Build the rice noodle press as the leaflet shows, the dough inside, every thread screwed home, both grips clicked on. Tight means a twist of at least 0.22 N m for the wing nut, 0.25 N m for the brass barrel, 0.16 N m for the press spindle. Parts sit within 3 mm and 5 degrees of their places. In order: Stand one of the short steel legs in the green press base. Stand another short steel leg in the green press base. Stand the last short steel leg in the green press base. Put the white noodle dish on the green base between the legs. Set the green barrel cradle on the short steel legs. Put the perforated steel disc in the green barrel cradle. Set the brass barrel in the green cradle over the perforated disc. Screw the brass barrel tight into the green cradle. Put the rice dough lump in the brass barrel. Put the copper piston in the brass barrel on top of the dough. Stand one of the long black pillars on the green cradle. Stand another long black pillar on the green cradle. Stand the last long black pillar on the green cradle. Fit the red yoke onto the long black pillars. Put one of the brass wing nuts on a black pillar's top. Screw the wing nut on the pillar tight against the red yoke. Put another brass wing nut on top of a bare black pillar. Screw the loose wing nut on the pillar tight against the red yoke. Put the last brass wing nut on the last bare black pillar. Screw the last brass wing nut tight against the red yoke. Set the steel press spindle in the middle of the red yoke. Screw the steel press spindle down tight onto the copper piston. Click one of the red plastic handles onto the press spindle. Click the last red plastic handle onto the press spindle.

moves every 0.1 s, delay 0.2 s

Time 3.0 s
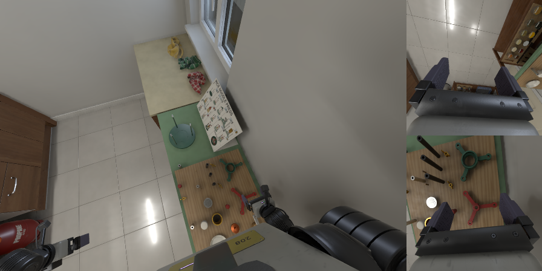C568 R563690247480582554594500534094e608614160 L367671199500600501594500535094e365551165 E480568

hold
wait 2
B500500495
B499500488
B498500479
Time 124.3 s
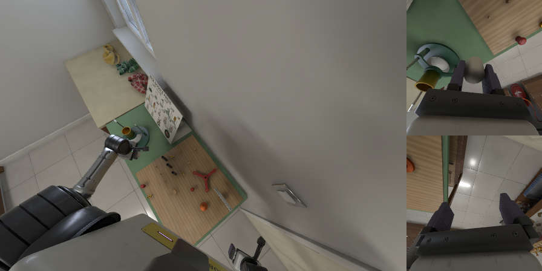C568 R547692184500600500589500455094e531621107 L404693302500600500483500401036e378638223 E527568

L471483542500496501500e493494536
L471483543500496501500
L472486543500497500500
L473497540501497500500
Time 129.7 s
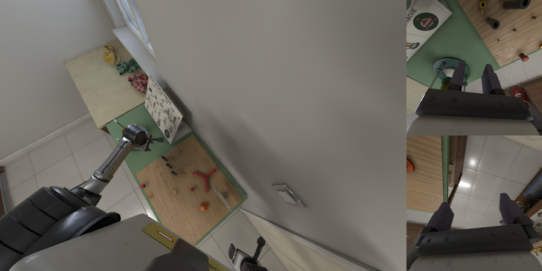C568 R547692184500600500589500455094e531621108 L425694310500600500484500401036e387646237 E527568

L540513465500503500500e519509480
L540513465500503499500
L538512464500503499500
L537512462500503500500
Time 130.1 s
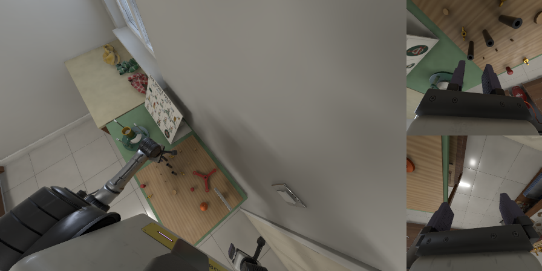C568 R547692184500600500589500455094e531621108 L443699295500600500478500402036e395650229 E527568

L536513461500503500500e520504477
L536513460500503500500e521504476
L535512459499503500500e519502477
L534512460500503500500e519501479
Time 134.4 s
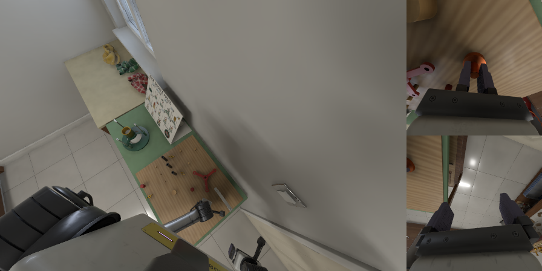C568 R547692184500600500589500455094e531621107 L505731228500600500461500408017e434653201 E527568

L484472514500497500500e485495492
L474470524500495500500
L465474532500494500500
L462478534500494500500
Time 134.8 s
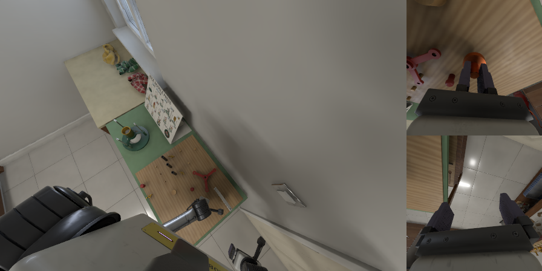C568 R547692183500600500589500455094e531621108 L500722232500600500464500407017e431652198 E527568

L461480535500494500500
L462481535500494500500
L462481535500494501500
L461481535500493501500e479497509
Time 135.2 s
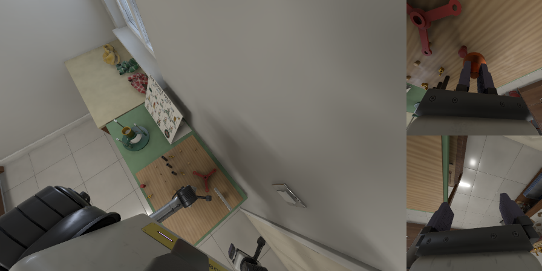C568 R547692184500600500589500455094e531621107 L484712246500600500472500404017e419651200 E527568

L461481535500493500500e480497509
L461483535500494500500e479497512
L460486536500494500500
L459488537500493500500
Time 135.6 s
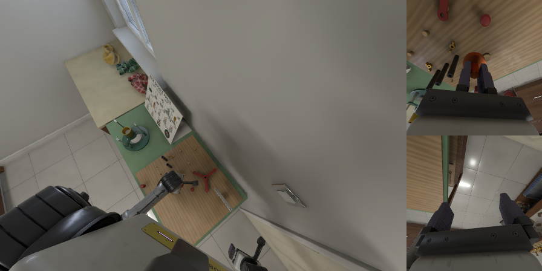C568 R547692183500600500589500455094e531621107 L467704261500600499482499402017e409650205 E527568

L459491537501493501500
L459493537501494501500e482497518
L459494537500494500500e484497518
L458493537500494500500e484497519
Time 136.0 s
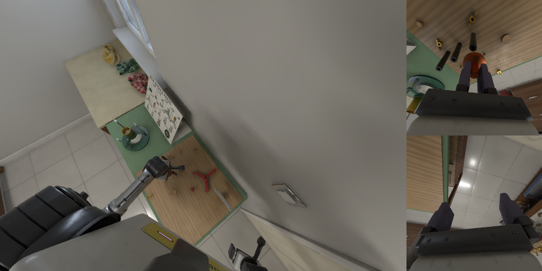C568 R547692184500600500589500455094e531621107 L450700277500600500492500400017e400649212 E527568

L459493537500494500500e484496521
L459493537500493500500e485496522
L459493537500493501500e487495522
L458493537500494501500e488495523
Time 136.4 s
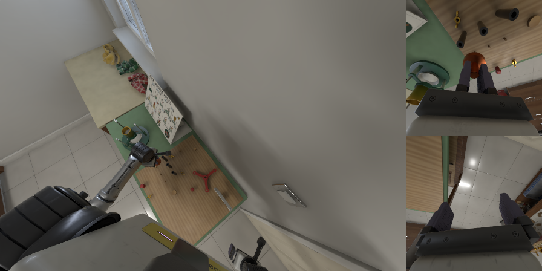C568 R547692184500600500589500455094e531621107 L432697293501600499501499400017e392647220 E527568

L459493538500494500500
L459494537501493500500
L459493537501493501500
L459493537500494501500
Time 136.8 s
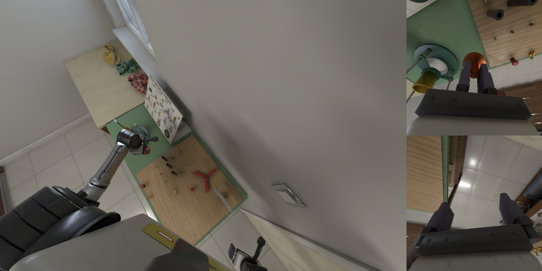C568 R547692184500600500589500455094e531621107 L414695309501600499510499401017e387645230 E527568

L458493538500494500500e492493529
L458494537500494500500e495494529
L461495535500494500500
L463496533501494501500
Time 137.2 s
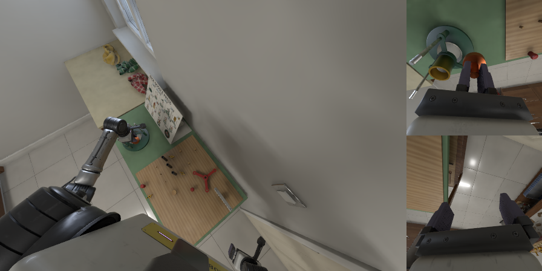C568 R547692184500600500589500455094e531621107 L396692324501600499520499402017e382642242 E527568

L468497529501495501500
L475498522500496500500
L483499515500497500500
L490499509
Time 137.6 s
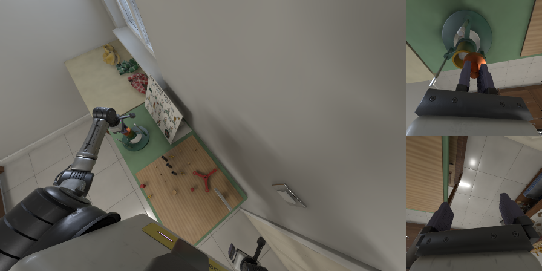C568 R547692184500600500589500455094e531621107 L381691338500600500528500404017e380638255 E527568

L495499504
hold
hold
hold
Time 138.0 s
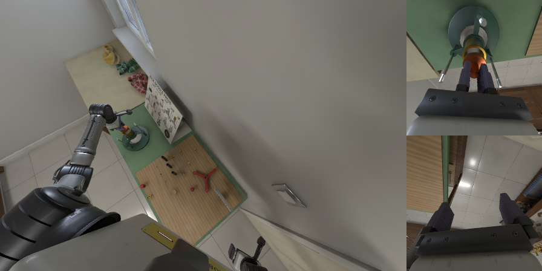C568 R547692184500600500589500455094e531621107 L377691341500600500530500404017e380637260 E527568

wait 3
L500505500
L500510501
L500511501
L500508501
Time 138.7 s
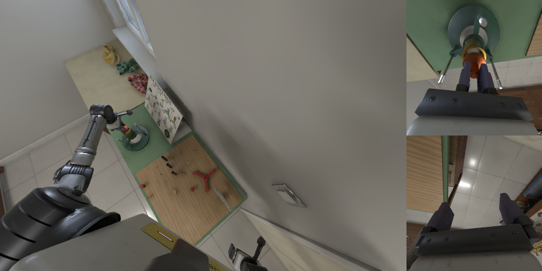C568 R547692184500600500589500455094e531621107 L377693341500600500529499404017e380637260 E527568

L499506500
L499505500
hold
hold
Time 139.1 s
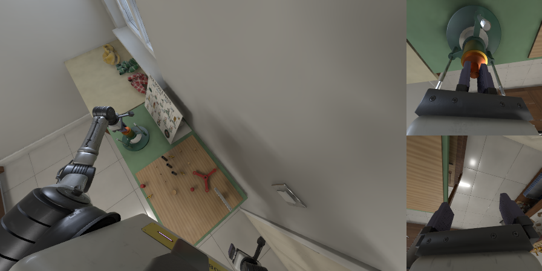C568 R547692184500600500589500455094e531621107 L377697341500600500530500404017e381638260 E527568

hold
L500499500
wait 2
L500505500
L500510500
L500511500501500501500
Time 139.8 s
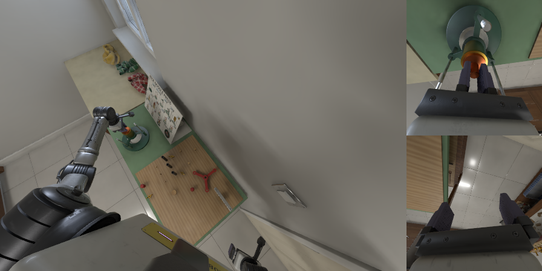C568 R547692184500600500589500455094e531621107 L377697341500600500530500404017e382638261 E527568

L499508500
L499505500
hold
hold
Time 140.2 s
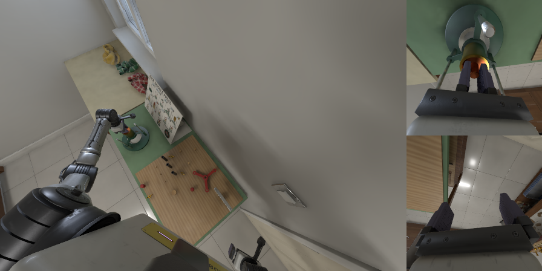C568 R547692184500600500589500455094e531621107 L377701341499600500529501404017e383639261 E527568

hold
L500500500500500500515
hold
hold
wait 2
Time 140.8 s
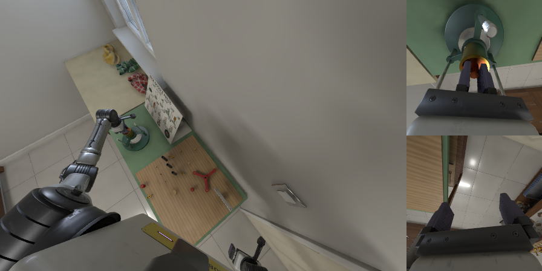C568 R547692184500600500589500455094e531621107 L377702341499600500530500404019e383639261 E527568

hold
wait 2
L500491500
L502480499
L507469495
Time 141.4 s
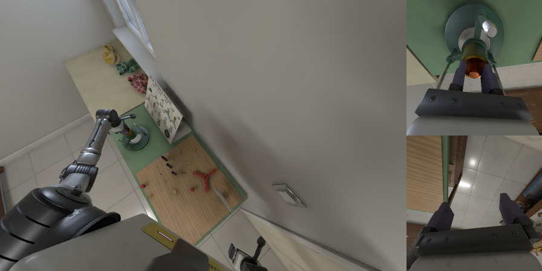C568 R547692184500600500589500455094e531621107 L377702341499600500530501404032e383639261 E527568

L515465489500500500504e494500485
L526473482
L534486475
L538502472
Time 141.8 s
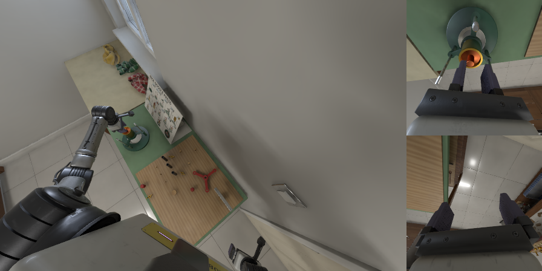C568 R547692184500600500589500455094e531621107 L380690339499600501530501404032e380638257 E527568

L540513471
L541519471
L540520472e519515477
L539520472e520514477
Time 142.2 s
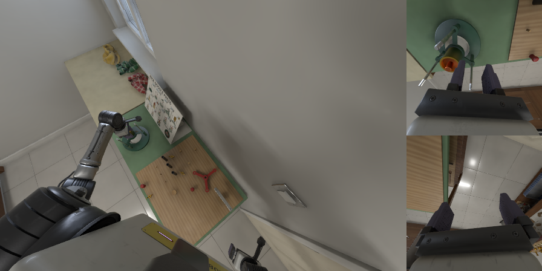C568 R547692184500600500589500455094e531621107 L395689328499600501530501404036e383642246 E527568

L539519472e519512478
L539519472e519511479
L538519472e519510480
L537517474e519509481
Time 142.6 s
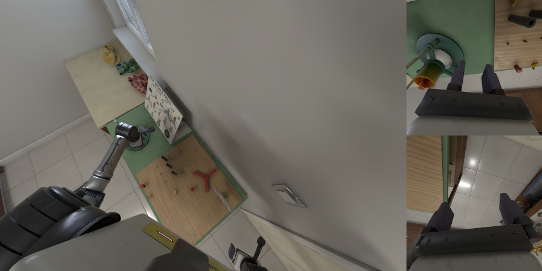C568 R547692184500600500589500455094e531621107 L413697316499600501530501404036e391648237 E527568

L533516476
L527513480
L521510484
L515507490499500499500
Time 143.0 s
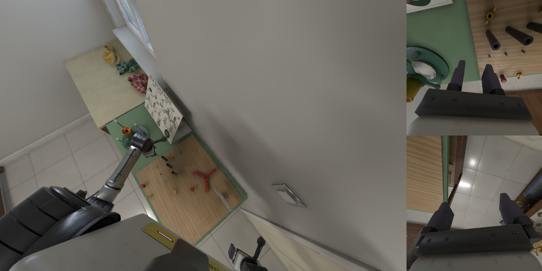C568 R547692184500600500589500455094e531621108 L428705304499600500530501404036e399652228 E527568

L510505494
L504502497
hold
L500500500
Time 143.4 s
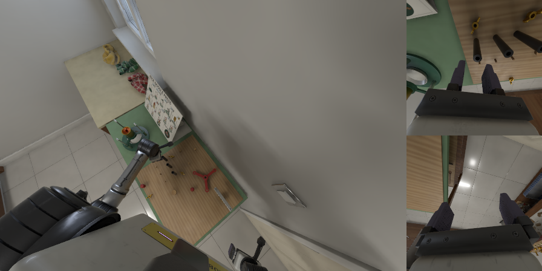C568 R547692184500600500589500455094e531621108 L435708299500600500530500404036e402653225 E527568

hold
hold
hold
hold
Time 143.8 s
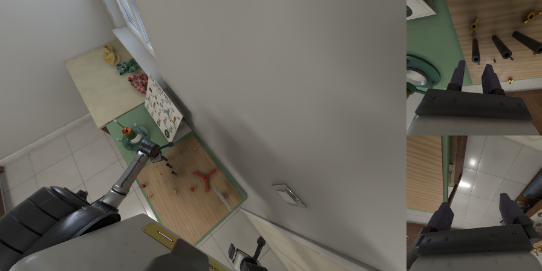C568 R547692184500600500589500455094e531621107 L436708299500600500530500404036e402653225 E527568

L505505501
L510510502501500501500
L510514502
L505517501
L501518500
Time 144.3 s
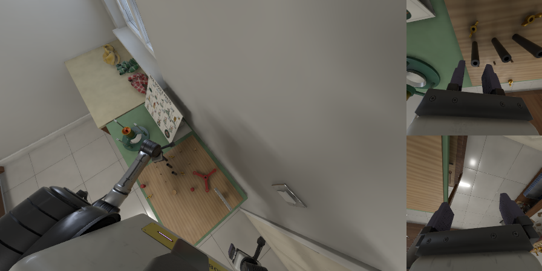C568 R547692184500600500589500455094e531621107 L438711300500600500529500404036e404654226 E527568

L500517500
L500513500
L500508500
L500504500
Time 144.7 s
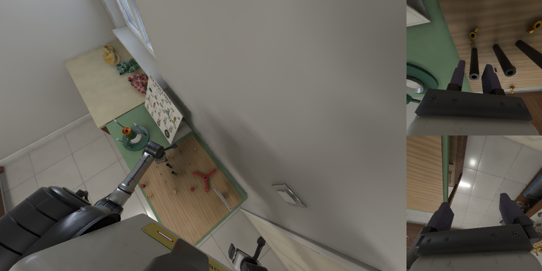C568 R547692184500600500589500455094e531621107 L439718300499600500530501404036e406654227 E527568

hold
hold
L500500500500500500473
hold
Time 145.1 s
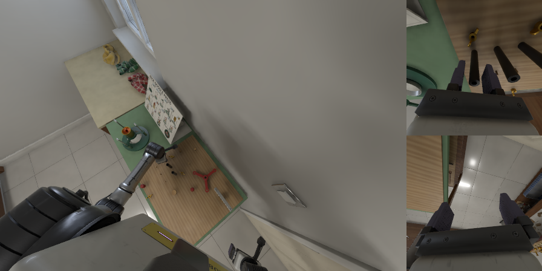C568 R547692184500600500589500455094e531621107 L439720300499600500530501404036e407655227 E527568

hold
hold
hold
hold
hold
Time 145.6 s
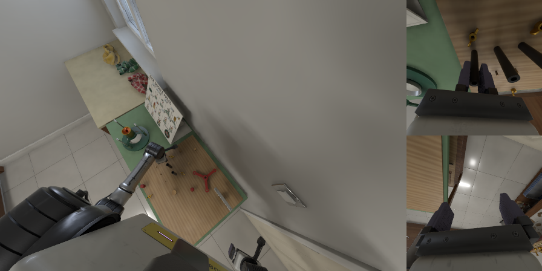C568 R547692184500600500589500455094e531621107 L439720300499600500530501404016e407655227 E527568

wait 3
L500489500e500500497
L499477500e497499496
L496465502e492497498
L491458507e488495503
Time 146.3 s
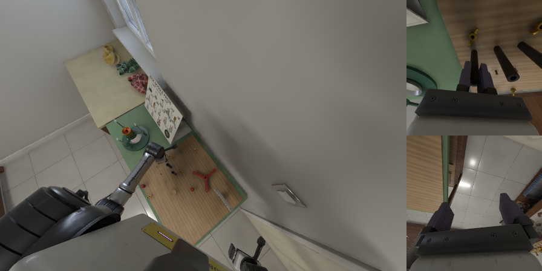C568 R547692184500600500589500455094e531621107 L439719300500600500530501404016e407655227 E527568

L480460515e484494510
L468468523e480493517
L461474528e478492520
L460477529e479491522
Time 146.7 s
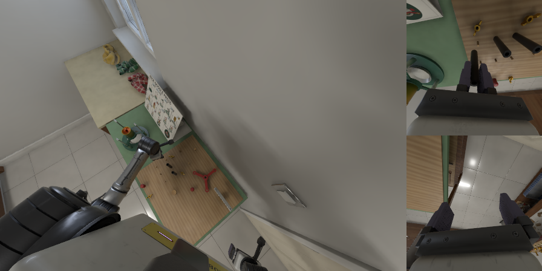C568 R547692184500600500589500455094e531621107 L435703303499600501529501404016e402653228 E527568

L460479529e480490522
L459479529
L459479529
L459479529500500500500
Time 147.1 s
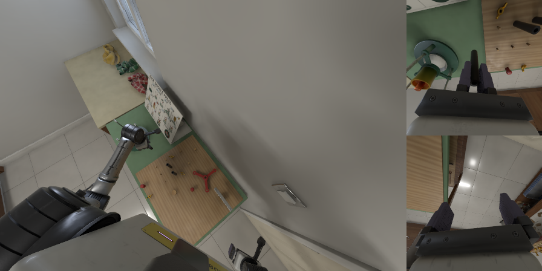C568 R547692184500600500589500455094e531621107 L418692315500600500529500404016e393649237 E527568

L459479528
L460479528e485486524
L460479529e487485525
L460479529e486483526
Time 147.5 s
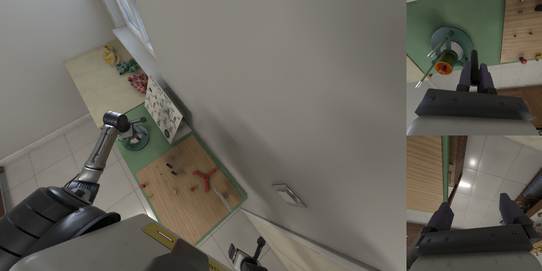C568 R547692184500600500589500455094e531621107 L400683327500600500529500404016e384643247 E527568

L459478529500500500500e486481526
L459479528
L461480527
L464482526
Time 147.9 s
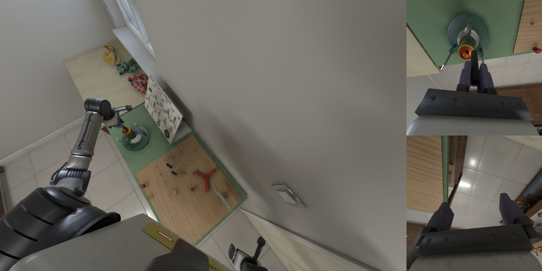C568 R547692184500600500589500455094e531621107 L383674339500600500529500404016e378636258 E527568

L470486522
L476489517
L483493511
L490496507
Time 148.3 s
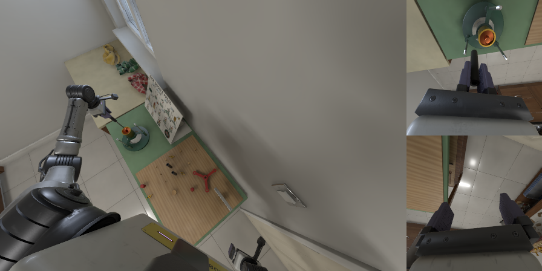C568 R547692184500600500589500455094e531621107 L367667350500600500529500404016e374627269 E527568

L496498503
L499499501
L500500500
hold
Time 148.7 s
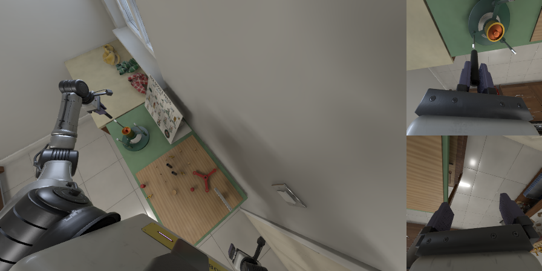C568 R547692184500600500589500455094e531621107 L362665353500600500529500404016e373623273 E527568

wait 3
L501507500
L501514501
L501516501500500499500
L500514500
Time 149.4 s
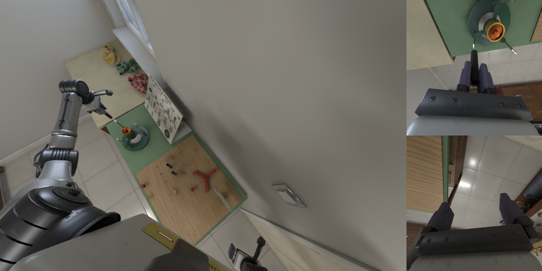C568 R547692184500600500589500455094e531621107 L362666354500600500529500404016e373624273 E527568

L500512500
L500512500
L500518500
L500526500
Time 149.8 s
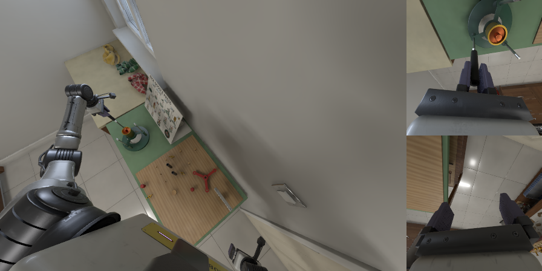C568 R547692184500600500589500455094e531621107 L362672354501600500529500404016e375625273 E527568

L500534500
L500538500
L500538500
L500535500
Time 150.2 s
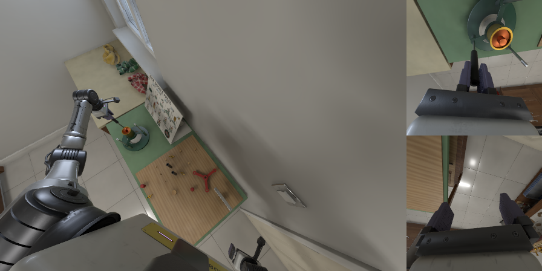C568 R547692184500600500589500455094e531621107 L362683354501600500529499404016e378628274 E527568

L500529500
L500522500
L500515500
L500509500
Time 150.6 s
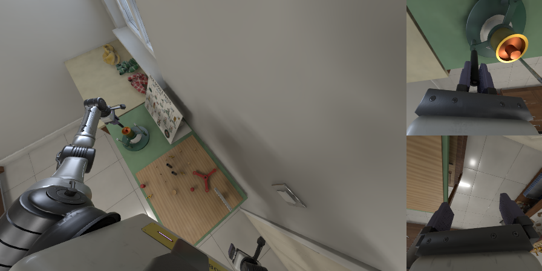C568 R547692184500600500589500455094e531621107 L362698354501600500529500404016e383630278 E527568

L500504500
hold
hold
L500500500500500500518
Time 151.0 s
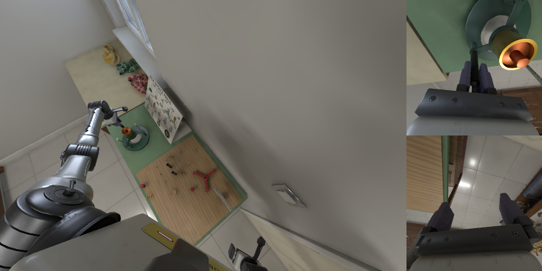C568 R547692184500600500589500455094e531621107 L362703354501600500529500404016e385631280 E527568

hold
hold
hold
hold
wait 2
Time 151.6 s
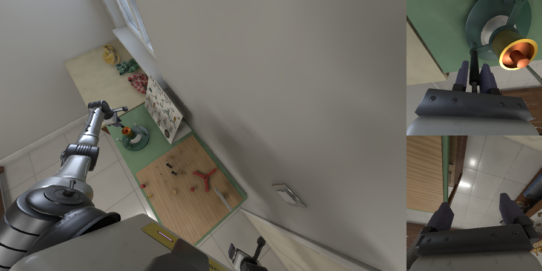C568 R547692184500600500589500455094e531621107 L362703354501600500529500404029e385631280 E527568

hold
L500490500
L500477500
L500464499e488498487
L504459497
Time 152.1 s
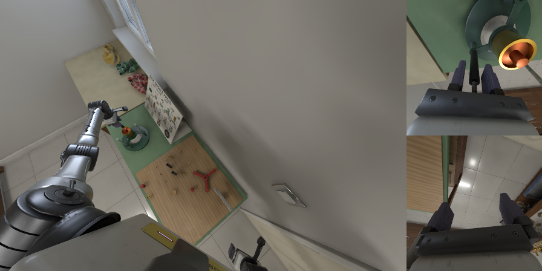C568 R547692184500600500589500455094e531621107 L362701354501600500530500404034e384631279 E527568

L518467486
L531481474
L539495466
L541502466
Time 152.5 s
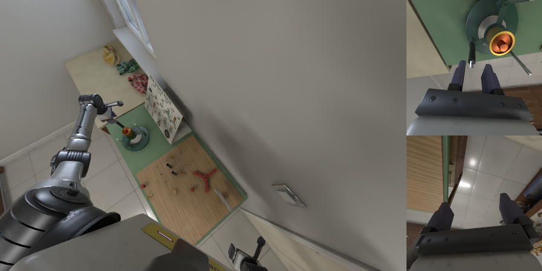C568 R547693184500600500589500455094e531621107 L365686352500600501529501404034e379631271 E527568

L542506466
L541509466e511518468
L541512466e514518469
L541514467
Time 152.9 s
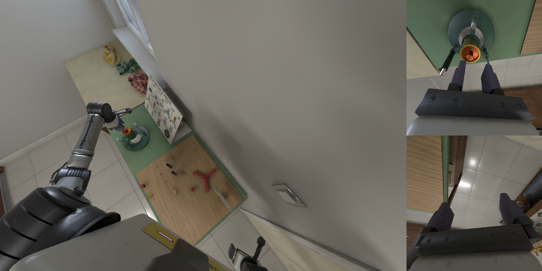C568 R547692184500600500589500455094e531621108 L382685337500600501529500404034e379637255 E527568

L540515467
L539516467500500500500
L539516468
L539516468e519512474
